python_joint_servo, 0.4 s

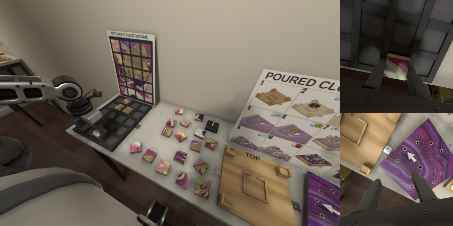R joints 78 87 -71 133 -85 96 3, 296 -324 132, 0 0 -100, 69 -72 0, 58. L joints 54 108 -74 127 87 -69 20, 252 432 46, 0 0 -100, -1 -100 0, 41. Torso joints 377. Base. Head 25 44. Camera 114 35 434, 65 30 -69, 42 -91 0
right.servo_j([1.366, 1.520, -1.238, 2.328, -1.488, 1.668, 0.046])
right.gripper.move(0.058)
left.servo_j([0.943, 1.885, -1.288, 2.219, 1.526, -1.203, 0.357])
left.gripper.move(0.041)
torso.move(0.377)
base.move(0.000, 0.000, 0.000)
head.move(0.436, 0.766)

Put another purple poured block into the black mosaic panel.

left.servo_j([0.925, 1.869, -1.311, 2.211, 1.497, -1.170, 0.367])
left.gripper.move(0.031)
head.move(0.434, 0.767)
